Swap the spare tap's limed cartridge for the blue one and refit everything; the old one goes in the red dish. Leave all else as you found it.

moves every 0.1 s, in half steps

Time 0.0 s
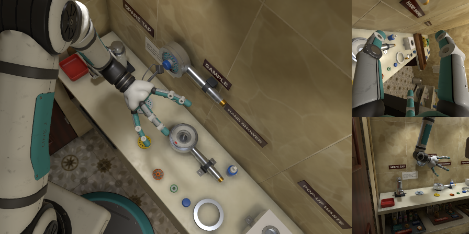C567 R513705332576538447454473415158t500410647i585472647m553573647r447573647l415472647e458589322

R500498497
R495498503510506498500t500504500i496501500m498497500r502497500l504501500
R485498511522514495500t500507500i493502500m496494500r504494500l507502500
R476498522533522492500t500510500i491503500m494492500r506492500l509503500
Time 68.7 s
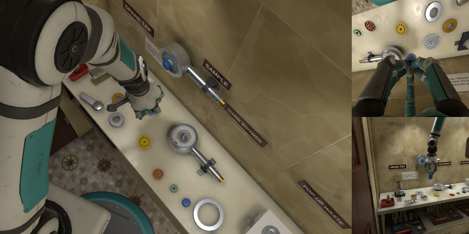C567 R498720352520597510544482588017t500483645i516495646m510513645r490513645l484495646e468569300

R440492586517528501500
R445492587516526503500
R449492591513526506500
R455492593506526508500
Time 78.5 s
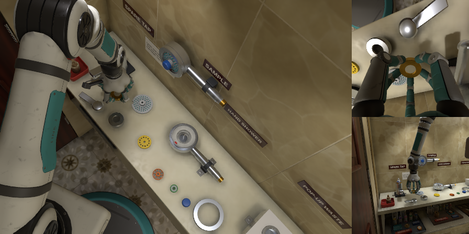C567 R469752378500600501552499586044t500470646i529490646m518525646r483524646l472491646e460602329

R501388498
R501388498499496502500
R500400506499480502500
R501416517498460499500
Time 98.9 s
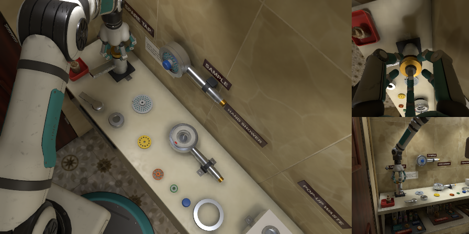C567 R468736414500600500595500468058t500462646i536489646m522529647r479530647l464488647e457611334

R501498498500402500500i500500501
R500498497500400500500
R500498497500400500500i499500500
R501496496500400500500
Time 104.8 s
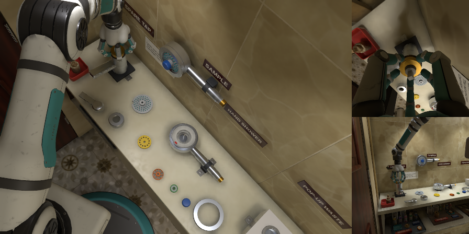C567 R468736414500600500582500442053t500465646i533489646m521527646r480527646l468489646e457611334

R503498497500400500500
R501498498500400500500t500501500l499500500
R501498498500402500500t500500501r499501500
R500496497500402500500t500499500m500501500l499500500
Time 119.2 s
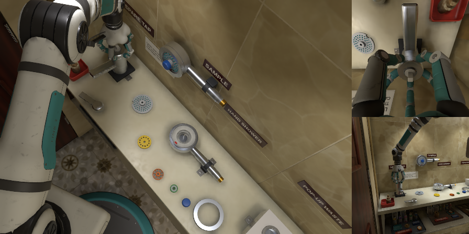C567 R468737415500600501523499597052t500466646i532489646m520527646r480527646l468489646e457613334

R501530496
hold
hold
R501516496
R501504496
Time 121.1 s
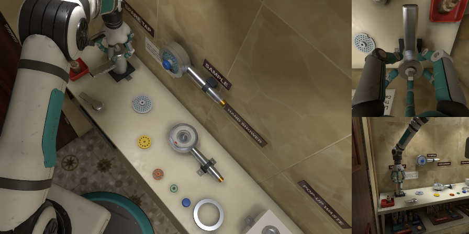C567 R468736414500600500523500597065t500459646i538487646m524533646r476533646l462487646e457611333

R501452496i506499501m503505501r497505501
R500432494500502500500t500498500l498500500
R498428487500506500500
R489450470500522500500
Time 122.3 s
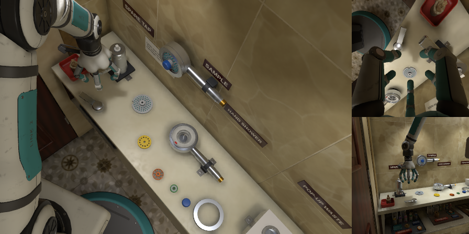C567 R455729380500600501593499538076t500454646i544486647m527537647r473538647l456486646e450584319

R478570437499550502500
R486584454500536500500
R490588471500522500500
R494572485500510500500
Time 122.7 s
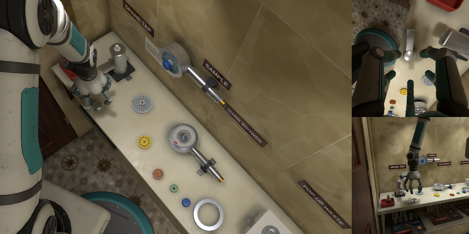C567 R451747370500600500600500510076t500454646i544486647m527537647r473538647l456486646e449593326

R500550494
R501524496
R501506496
hold
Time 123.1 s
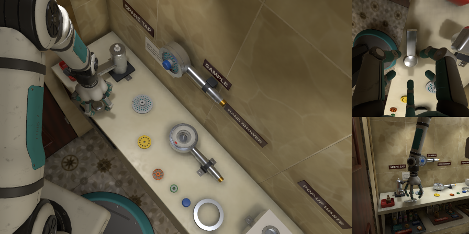C567 R450754369500600500600500509076t500454646i544486647m527537647r473538647l456486646e449598329

R501498498
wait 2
R501520498500502500500t500503500i496501500m498497500r502497500l503501500
R500542500500504500500t500507500i493502500m496494500r504494500l506502500
R500548500502506501500t500509500i491503500m494492500r506491500l509503500
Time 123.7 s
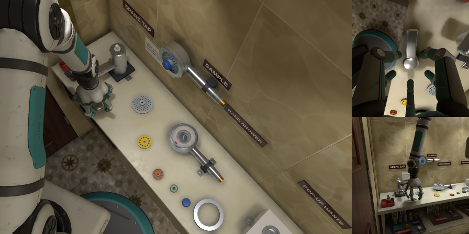C567 R450759369500600500600500507070t500457646i541487647m526535647r475535647l459487646e449602331

R498540499t500510500i490503500m493491500r507491500l510503500
R500522497500502500500t500511500i489504500m493491500r507490500l511503500
R500506497t500511500i489504500m493490500r507490500l511503500
Rt500511500i488504500m493490500r507490500l511504500
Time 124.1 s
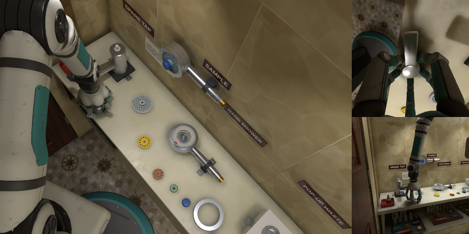C567 R450765369500600500600500505044t500471647i529491647m518524647r483524647l471490647e449607333

Rt500499500i499500499m497495499r501499499l507502500
Rt500503498i495501497m497496497r504495497l503501498
Rt500510495i486504493m491489493r509488493l511504494
Rt500517493i478507489m486483489r513482489l519507489
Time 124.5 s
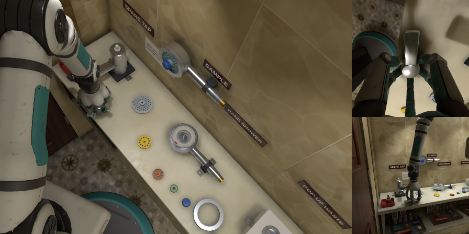C567 R450765369500600500600500505039t500472646i527492647m517522647r484522647l474491647e449607333

Rt500518492i476507488m485481488r515480487l521508488
hold
Rt500516492m486480487
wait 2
R501470498
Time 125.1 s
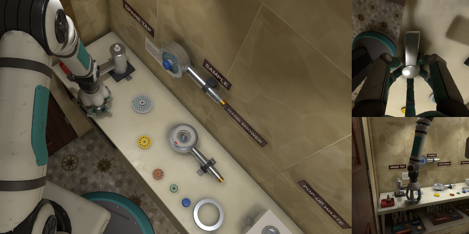C567 R450765369500600500600500505038t500474646i525492646m516522647r484522647l475491646e449607333

R501438498
R503410497
R504394501500496500500
R507390516500484500500
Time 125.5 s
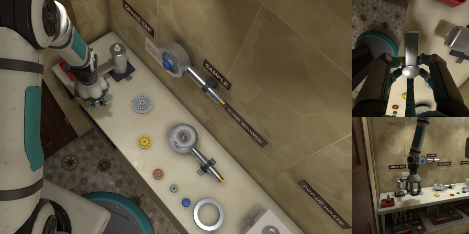C567 R451748370500600500600500507038t500474646i525492646m516522646r484522647l475491646e449593326

R514396533500472500500
R524410555500454500500
R530426573500438500500
R535446585500428500500
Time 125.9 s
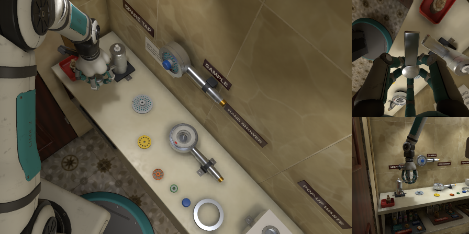C567 R454730379500600501594500533038t500474646i525492646m516522646r484522647l475491646e451584319

R539462590500424500500r515480487l521509488
R537474592498422499500
R539476590500422500500
R535480582500428500500
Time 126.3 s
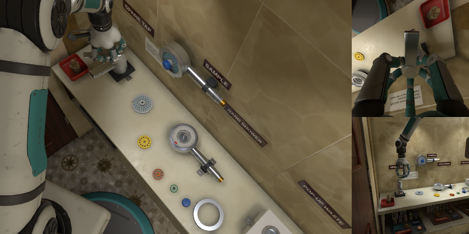C567 R463721402500600499555501584038t500474646i525492646m516522646r484522647l475491646e454592325

R531486571503438500500
R520506548503456500500
R511524525500476500500
R505520507
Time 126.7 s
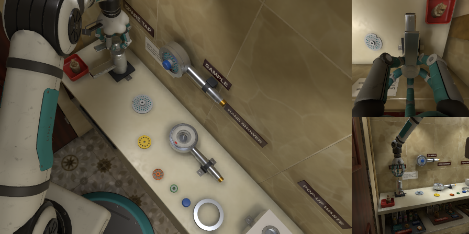C567 R468723414500600499523501597038t500474646i525492646m516522647r484522647l475491646e456602330

hold
R501496496503500500500
hold
hold
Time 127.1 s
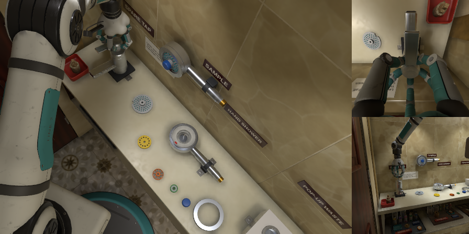C567 R468724414500600500522500597038t500474646i525492646m516522647r484522647l475491646e457603330

R501498498t500519490i475507486m483478485r517477484l524510486
R502500501500498500500t500522488i470508482m481474481r520473480l528512482
R502504501500494500500t500523487m480473480r520472479l529512481
R500508500i469509481
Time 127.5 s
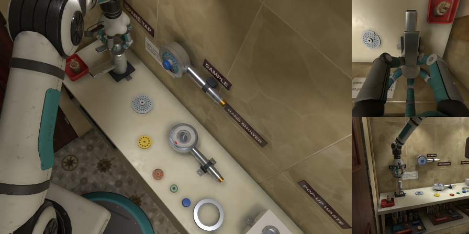C567 R468725415500600500520500598037t500474646i525492646m516522646r484522647l475492646e457604331

R501508498
R501508498
R501508496
R501508496
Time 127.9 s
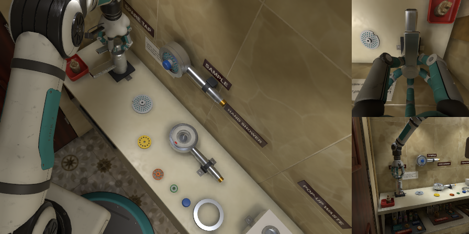C567 R468727415500600500520500598037t500474646i525493646m516522646r484522647l475492646e457605331

R501512498
R501510498
R501508498
R501510498
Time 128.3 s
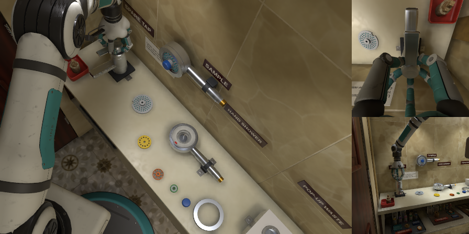C567 R468730415500600500520500598037t500474646i525492646m516522646r484522647l475492646e457607332

R501510498
R501510498
R501514498
R501518498
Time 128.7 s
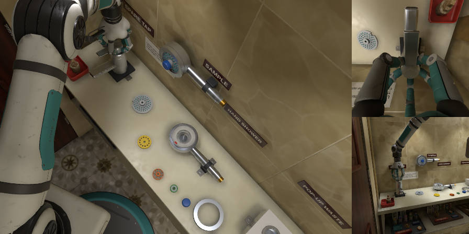C567 R468730415500600500520499598037t500474646i525492646m516521646r484521646l475491646e457608332

R501524498i469510480l529510482
R501528498
R503532497
hold
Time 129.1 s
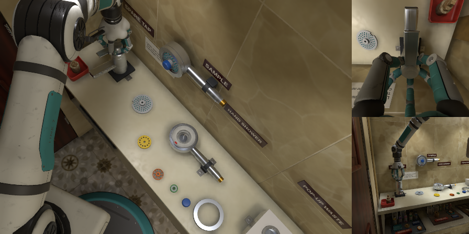C567 R468731415500600501520499598036t500473646i525492646m516521646r484521646l475490645e457609333

hold
R501516498
R501504498
R501496498
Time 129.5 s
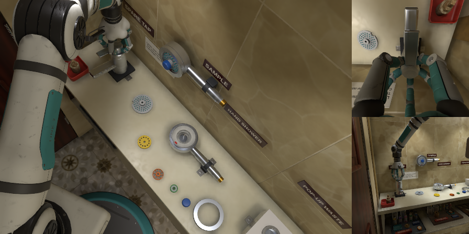C567 R468730415500600500520500598037t500473646i525492646m516521646r484521646l475490646e457609333

R503490497
hold
R501490498
hold
hold
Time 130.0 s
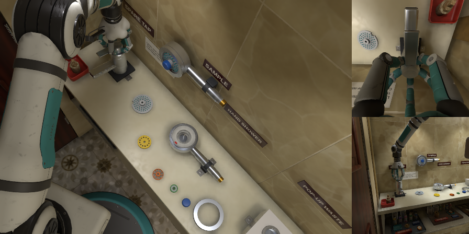C567 R468730415500600500520500598037t500473646i525492646m516521646r484521646l475491646e457607332

R501492498t500512495i483505492m489486492r511485492l516506493
R501494498t500500499i499500500m500499500r500499500l501500500
Rt500499500i501500500m500501500r500501500l499500500
hold
Rt500501499m500500499r500500499
Rt500500499i500500499m500501499r499501499l500500499
Rt500496499i504499499m503504499r497504499l496499499
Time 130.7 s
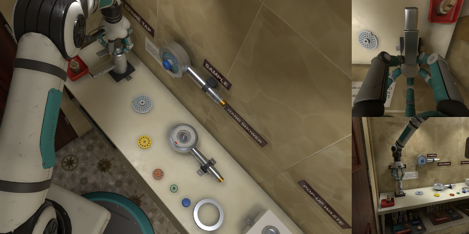C567 R468730415500600500520500598042t500470646i528491647m517523646r483523646l473489646e457607332

R501494496t500491500i509497499m506509500r494508500l491498500
R501474496t500487500i513495499m507510500r493509500l488498500
R500452494502502501500t500488500i512496500m507510501r493510501l488497501
R499436492508504499500t500490500i510496500m506509500r493510500l489497500
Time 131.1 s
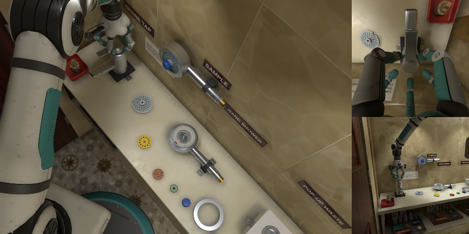C567 R468725415500600501520499598066t500457646i540487646m524532646r476532646l462487646e457603331

R500432487518502497500t500493500i508497500m505508500r494508500l491497500
R498438480524502497500
R498448475527502496500
R497458469529502496500
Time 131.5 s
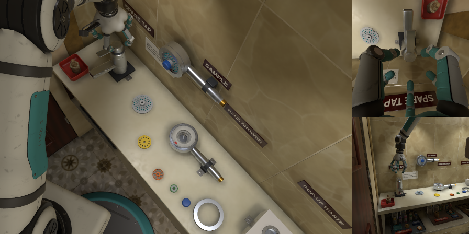C567 R468712412503598517522482596083t500450646i547485646m529540646r471540646l453484646e455587321

R497466466532500496500
R497474466532500496500
R497478466534500497500
R497482466535500496500
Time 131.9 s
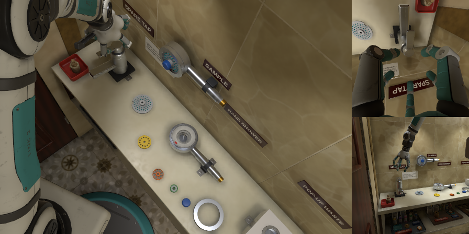C567 R467705406505591541521458588083t500450646i548484646m529540646r471540646l453484646e454574310

R499482467535500493500
R496482468534500494500
R496482468532500496500
R497484469531500497500
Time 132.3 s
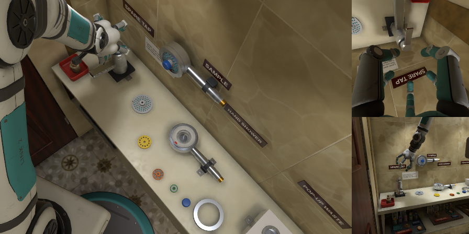C567 R466701399509577563519437575083t500450646i548484646m529540646r471540646l453484646e453568303

R497484469529500496500
R497482469527500496500
R498484472521500497500
R500490482513500498500
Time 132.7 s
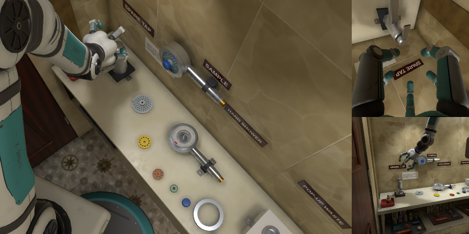C567 R465698394511563577518423561083t500450646i548484646m529540646r471540646l453484646e452567301

hold
R501498498502500501500
hold
hold
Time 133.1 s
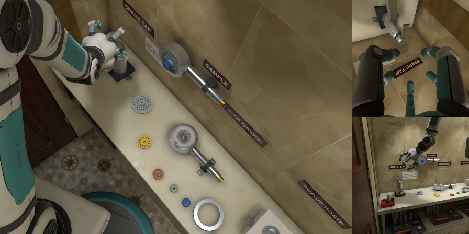C567 R465697393511561578518421559083t500450646i548484646m529540646r471540646l453484646e453567301

hold
hold
hold
hold
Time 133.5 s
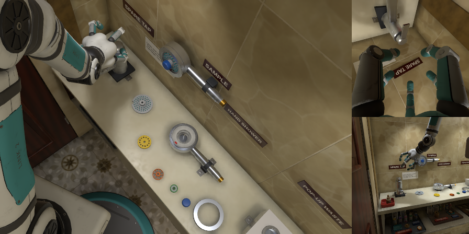C567 R465697393511561578518421559083t500450646i548484646m529540646r471540646l453484646e453567301

hold
hold
hold
hold
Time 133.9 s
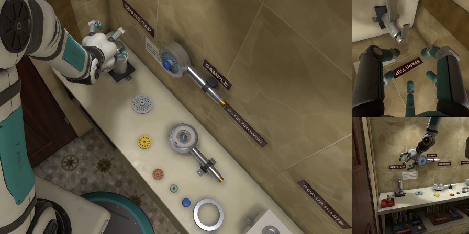C567 R465697393511562578518421559083t500450646i548484646m529540646r471540646l453484646e453567301

done
